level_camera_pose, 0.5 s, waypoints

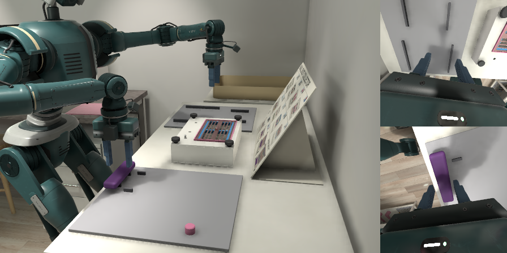R -200 397 890, 0 100 0, 98 0 -22, 47. L 92 290 1414, 0 100 1, -36 0 -93, 60. Base. Camera 462, -1 32 95, 100 2 0
R450599472500600500598500478047 L523573603500600501464500407060 B500500500

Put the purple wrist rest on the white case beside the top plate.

R450606472500600500597500477047 L523573603500600501463501407060
